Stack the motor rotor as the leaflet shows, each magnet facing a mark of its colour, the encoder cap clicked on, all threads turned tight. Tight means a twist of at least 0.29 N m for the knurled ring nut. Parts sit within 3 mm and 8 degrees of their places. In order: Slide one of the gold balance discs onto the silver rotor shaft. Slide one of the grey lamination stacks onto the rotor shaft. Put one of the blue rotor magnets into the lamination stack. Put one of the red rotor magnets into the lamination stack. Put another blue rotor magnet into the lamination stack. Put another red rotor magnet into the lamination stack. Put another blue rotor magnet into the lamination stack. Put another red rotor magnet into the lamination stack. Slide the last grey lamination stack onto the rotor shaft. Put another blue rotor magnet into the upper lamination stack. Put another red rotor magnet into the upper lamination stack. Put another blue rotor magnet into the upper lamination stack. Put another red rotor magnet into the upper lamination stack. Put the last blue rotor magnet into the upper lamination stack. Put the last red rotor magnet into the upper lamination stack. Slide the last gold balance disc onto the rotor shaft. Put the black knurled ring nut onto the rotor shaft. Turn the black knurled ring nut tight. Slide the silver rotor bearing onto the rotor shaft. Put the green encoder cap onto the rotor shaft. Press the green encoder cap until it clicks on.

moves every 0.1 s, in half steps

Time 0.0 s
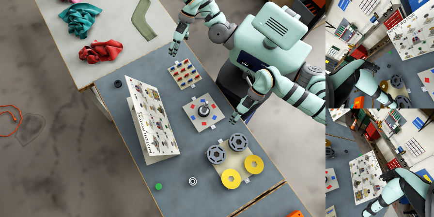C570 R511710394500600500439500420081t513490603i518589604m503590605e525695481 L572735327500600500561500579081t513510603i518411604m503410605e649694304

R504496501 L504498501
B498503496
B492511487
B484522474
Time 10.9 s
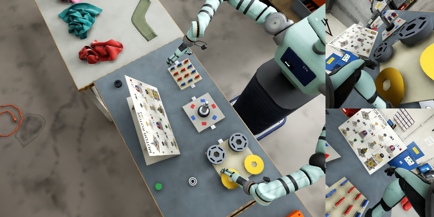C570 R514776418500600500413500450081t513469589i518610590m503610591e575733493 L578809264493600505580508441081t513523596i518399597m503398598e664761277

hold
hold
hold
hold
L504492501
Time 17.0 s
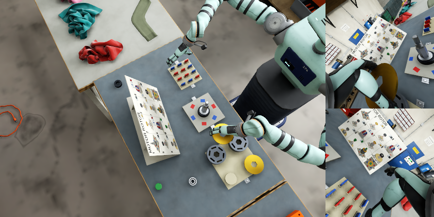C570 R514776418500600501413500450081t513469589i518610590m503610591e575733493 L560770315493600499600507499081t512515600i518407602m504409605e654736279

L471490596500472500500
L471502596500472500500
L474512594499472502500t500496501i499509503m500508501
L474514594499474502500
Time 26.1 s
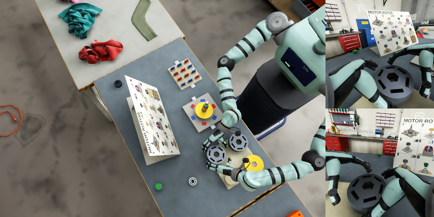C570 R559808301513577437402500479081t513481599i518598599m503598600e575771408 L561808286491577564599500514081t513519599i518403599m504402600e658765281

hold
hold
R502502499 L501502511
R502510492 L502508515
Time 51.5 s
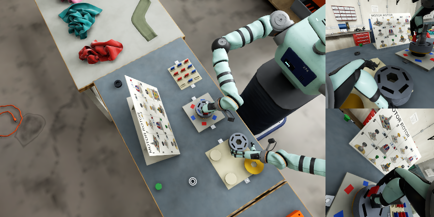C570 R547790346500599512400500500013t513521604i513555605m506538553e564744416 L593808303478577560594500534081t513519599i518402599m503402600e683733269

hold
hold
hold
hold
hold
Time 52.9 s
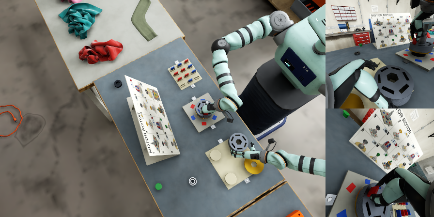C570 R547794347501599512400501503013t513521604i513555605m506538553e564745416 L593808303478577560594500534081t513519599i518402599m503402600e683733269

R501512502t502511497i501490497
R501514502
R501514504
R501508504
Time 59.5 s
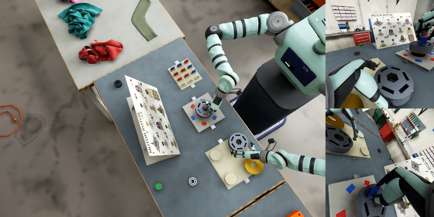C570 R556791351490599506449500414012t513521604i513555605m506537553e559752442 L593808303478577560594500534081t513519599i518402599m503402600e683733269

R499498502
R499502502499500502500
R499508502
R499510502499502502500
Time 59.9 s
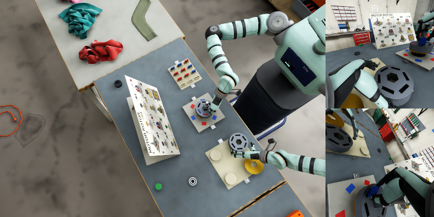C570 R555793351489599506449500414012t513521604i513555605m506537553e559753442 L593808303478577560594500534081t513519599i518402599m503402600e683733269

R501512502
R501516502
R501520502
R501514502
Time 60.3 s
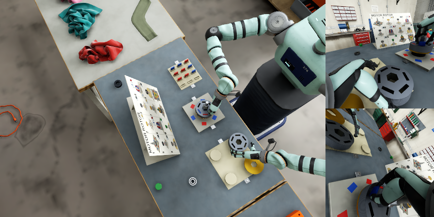C570 R555797351489599506448500414012t513521604i513555605m506537553e559756442 L593808303478577560594500534081t513519599i518402599m503402600e683733269

hold
hold
hold
hold
R499496502t501506499i501495499
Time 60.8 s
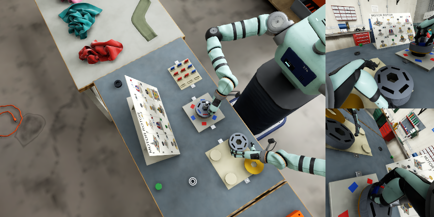C570 R555797351489599506448499414012t513521604i513555605m506537553e559756442 L593808303478577560594500534081t513519599i518402599m503402600e683733269

Rt500501500i500500501
R501494502t500499500i500501500
R501494502t500498500i500501500
R501494502t500498500i500502499
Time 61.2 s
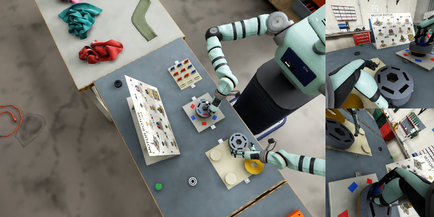C570 R555797351489599506448500414016t513519604i513557606m506537553e559756442 L593808303478577560594500534081t513519599i518402599m503402600e683733269

R503492503t500497500i500503500
R512482510t500496500i500506500m500499503
R526476520500504500500t500497500m500500505
R551482541500510500500m500500506
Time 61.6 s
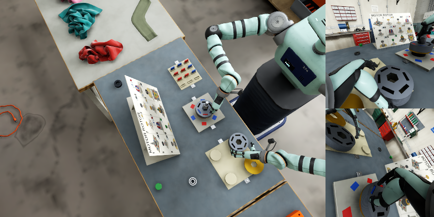C570 R559794354489599506446499416021t513516604i513562606m506537557e559754443 L593808303478577560594500534081t513519599i518402599m503402600e683733269

R565492564500516500500m499500505
R534498588501520498500m499500504
R491498607501522498500m500500503
R456498612501522498500
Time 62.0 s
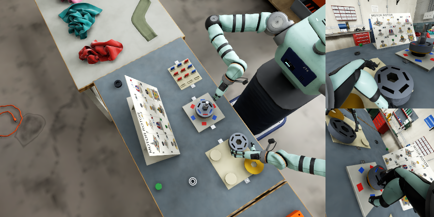C570 R563793374490599507434499424022t513516604i513563606m505537562e559751457 L593808303478577560594500534081t513519599i518402599m503402600e683733269

R434500610501520498500
R422504601500520500500
R414510592502520501500
R405520580502520501500
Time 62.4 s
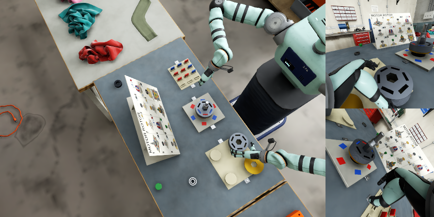C570 R544795395492599509424500435022t513516604i513563606m505537562e566746479 L593808303478577560594500534081t513519599i518402599m503402600e683733269

R399528565500520500500
R396534552500518500500
R397536542502518501500
R412534532501516502500
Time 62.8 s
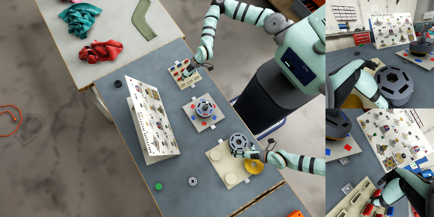C570 R522804406494599510415501447022t513516604i513563606m505537562e568747484 L593808303478577560594500534081t513519599i518402599m503402600e683733269

R433532523499512502500
R463530513499506502500
R486526506
R498514501
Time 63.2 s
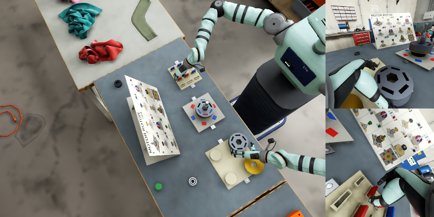C570 R514810409494599510414500450022t513516604i513563606m505537562e568751483 L593808303478577560594500534081t513519599i518402599m503402600e683733269

hold
R502498499500502500500
hold
hold
Rt500503500i500496500
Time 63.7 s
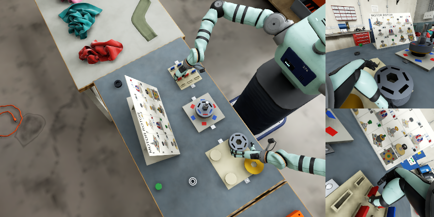C570 R514811408494599510413500451022t513516604i513563606m505537562e568752482 L593808303478577560594500534081t513519599i518402599m503402600e683733269

R504498501t500505500i500494500
R504500501t500505500i500494500
Rt500504500i500494500
Rt500504500i500494500
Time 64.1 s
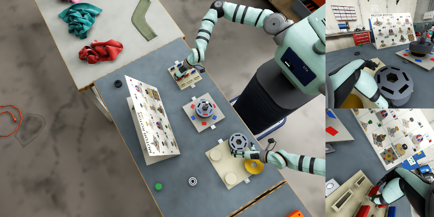C570 R514811408494599510413500450014t513520604i513557606m506537562e568752482 L593808303478577560594500534081t513519599i518402599m503402600e683733269

R502492501t500501500i500497499
R502478499t500505499i500494498e497484497
R507462498500498500500t501509498i501491497m500500497
R518456488500486500500t501512497i502490497
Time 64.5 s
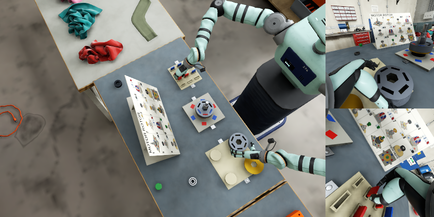C570 R514807408494599510413500450013t513520605i513555605m506537561e568749482 L593808303478577560594500534081t513519599i518402599m503402600e683733269

R534458476500474500500
R547464465500462500500t501512497i502489497m500500497
R560470455500450500500i501489497
R568472448500442500500m500500497
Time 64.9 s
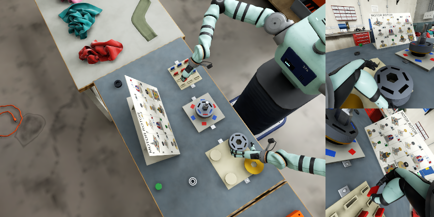C570 R524800400491599508431500428012t513521604i513555605m506537557e568745484 L593808303478577560594500534081t513519599i518402599m503402600e683733269

R573472446500438500500
R574472444500438500500m500500498
R574472444498438499500
R574470444499438498500m500500498
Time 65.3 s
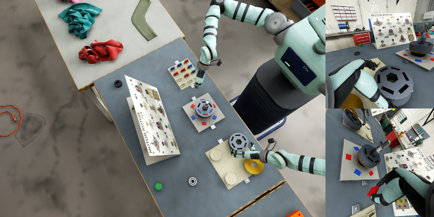C570 R540794388487599504471500404012t513522604i513555605m506537555e566745481 L593808303478577560594500534081t513519599i518402599m503402600e683733269

R572472443501438498500
R563476439500438500500
R551480435500440500500m500501499
R533486434499446498500
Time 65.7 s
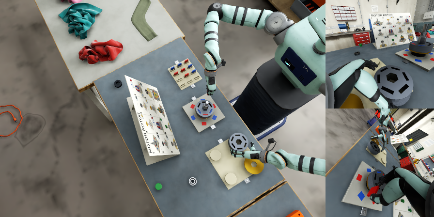C570 R553789374487599498517501402012t513522604i513555605m506537554e562746470 L593808303478577560594500534081t513519599i518402599m503402600e683733269

R515492438499454498500
R506496448500462500500
R505498458500472500500
R503506474500482500500
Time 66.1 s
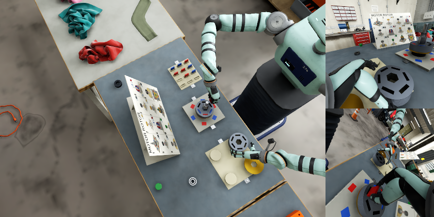C570 R555789362490599495546500411013t513522604i513555605m506538553e559750456 L593808303478577560594500534081t513519599i518402599m503402600e683733269

R501514488499490502500
R503510497
hold
hold
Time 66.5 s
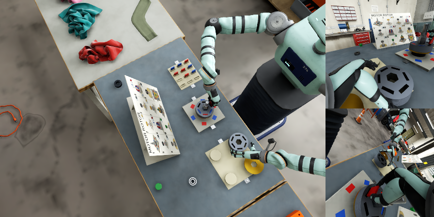C570 R556791360489599494550500413013t513522604i513555605m506538553e559752453 L593808303478577560594500534081t513519599i518402599m503402600e683733269

hold
R500502500501500498500
R499508498502500499500
R500512500
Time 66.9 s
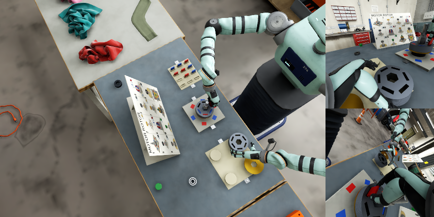C570 R555793360490599495550501413013t513522604i513555605m506538553e559752452 L593808303478577560594500534081t513519599i518402599m503402600e683733269

R502512501
R501516502
R501520502
R501512502
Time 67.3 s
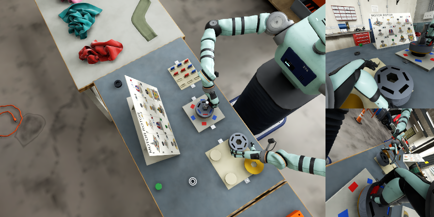C570 R555797360490599495550501413013t513522604i513555605m506538553e559755452 L593808303478577560594500534081t513519599i518402599m503402600e683733269

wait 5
R501498502
hold
hold
R501496502t500506499i501494499
Rt500499500i500499500
R501494502i500501500
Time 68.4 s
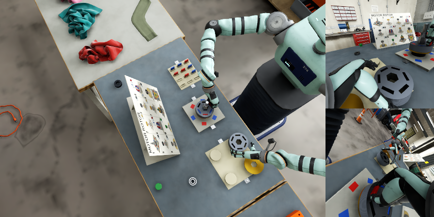C570 R555797360490599495550501413014t513521604i513556606m506538553e560755452 L593808303478577560594500534081t513519599i518402599m503402600e683733269

Rt500499500i500502500
R501494502t500498500i500502500
R501492502t500497500i500502500
R502484509500504500500t500496500i500505500m500499503
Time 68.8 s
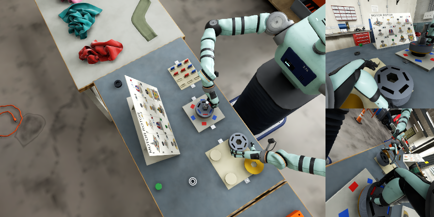C570 R555796360490599495550501413017t513519604i513558606m506538553e559755453 L593808303478577560594500534081t513519599i518402599m503402600e683733269

R501476517501510498500m500500505
R501482534499522498500m500500505
R502492552499532498500m500500505
R502496569499542498500m500499504
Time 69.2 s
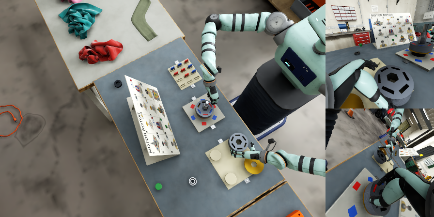C570 R555793367490599497535500406022t512516604i513563606m506537559e560751462 L593808303478577560594500534081t513519599i518402599m503402600e683733269

R501498579499552496500m500499503
R501498587499556496500
R500500591497558495500
R492506587498560493500
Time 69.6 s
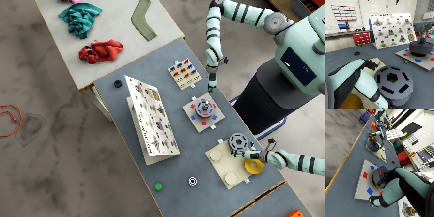C570 R555794386492600498494498400021t513516604i513563606m506536562e567745482 L593808303478577560594500534081t513519599i518402599m503402600e683733269

R481512584500560494500
R468518578499560496500
R461526574499560496500m500500501
R456530569499558496500
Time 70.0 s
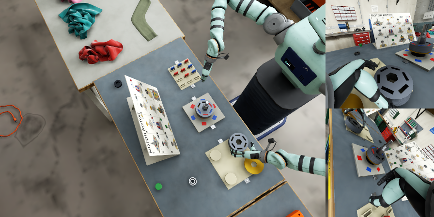C570 R548798403496600500450498414021t513516604i513563606m506536562e576739495 L593808303478577560594500534081t513519599i518402599m503402600e683733269

R457528565499554496500
R461524558499550496500
R465522551501544498500
R474520543501534498500
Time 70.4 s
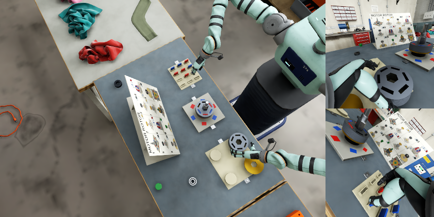C570 R539805416499600500421499438021t513516604i513563606m506536563e579738499 L593808303478577560594500534081t513519599i518402599m503402600e683733269

R480518534501528498500
R488520520500518500500
R496522507
R499514502500502500500
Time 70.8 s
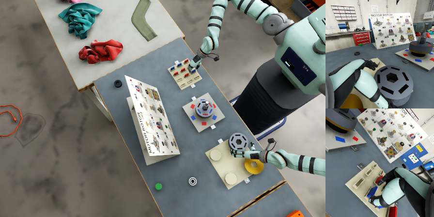C570 R536810421500600500413500450021t513516604i513563606m506536563e580740499 L593808303478577560594500534081t513519599i518402599m503402600e683733269

hold
hold
hold
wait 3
R504496499
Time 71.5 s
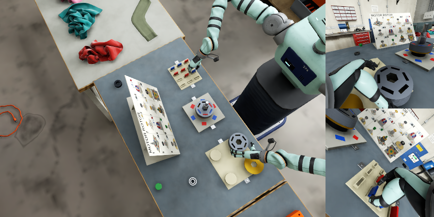C570 R536811421500600500413500450021t513516604i513563606m506536563e580741499 L593808303478577560594500534081t513519599i518402599m503402600e683733269

hold
hold
hold
R500500500t500505500i500494500
hold
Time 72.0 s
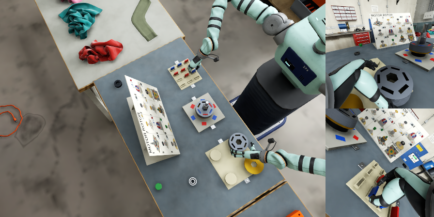C570 R536811421500600500413500450018t513518604i513560606m506536563e579741499 L593808303478577560594500534081t513519599i518402599m503402600e683733269

R502500501t500505500i500494500
R502500501t500504500i500493500
Rt500502500i500495500
R502494501t500503499i500495498m500500499
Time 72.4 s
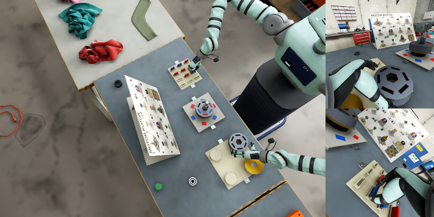C570 R536811421500600500413500450014t513520605i512556606m506536563e579741499 L593808303478577560594500534081t513519599i518402599m503402600e683733269

R502478501t501508498i502492497m500500498
R504464495499502502500t501512497i502489496m500500497
R509454469499508502500i502490497
R515452440500516500500m500500497
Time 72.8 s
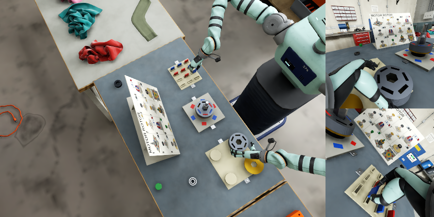C570 R537803416500600499411500454012t513521604i513554605m506537560e578740498 L593808303478577560594500534081t513519599i518402599m503402600e683733269

R520458412501524498500e443536428
R522464390500530500500m500500497
R524464382502530501500
R526464383502530501500
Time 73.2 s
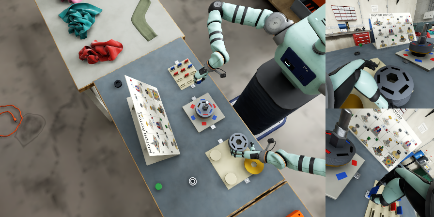C570 R542796392501600500403501475012t513521604i514554605m506537556e565748477 L593808303478577560594500534081t513519599i518402599m503402600e683733269

R525466387499530502500m500500497
R525468395499530502500
R521472410499526502500
R516478428499520502500
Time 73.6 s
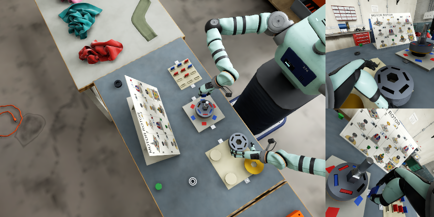C570 R546790370500600500400500495012t513521604i514554605m506537554e558747448 L593808303478577560594500534081t513519599i518402599m503402600e683733269

R513492454500512500500m500501499
R506506477498506499500
R502506494498504501500
R501502502
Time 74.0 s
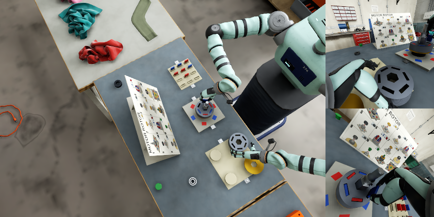C570 R547791364500600500400500501013t513521604i514554605m506538553e558746439 L593808303478577560594500534081t513519599i518402599m503402600e683733269

hold
hold
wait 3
R501496504
hold
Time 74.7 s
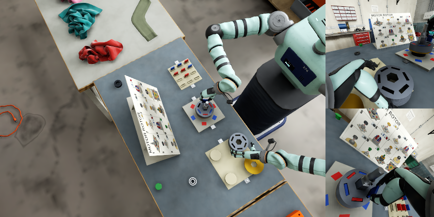C570 R547791365500600500400500500013t513521604i514554605m506538553e558747439 L593808303478577560594500534081t513519599i518402599m503402600e683733269

hold
R501498502t502512497
hold
R499500502
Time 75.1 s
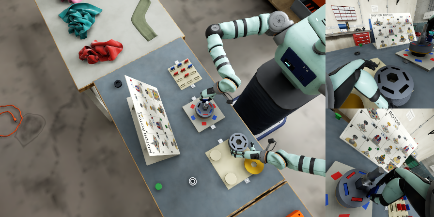C570 R547791365500600500400500500013t513521604i514555605m506538553e558747439 L593808303478577560594500534081t513519599i518402599m503402600e683733269

R499504504500502500500
R499508504500504500500
R501510502
R502514501
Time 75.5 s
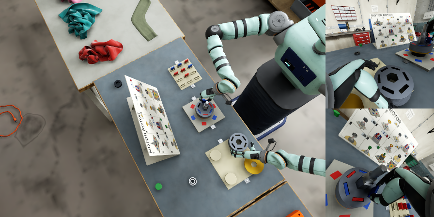C570 R547794365500600500400500502013t513521604i514555605m506538553e558748439 L593808303478577560594500534081t513519599i518402599m503402600e683733269

R501520502
R501518502
hold
R501498502
hold
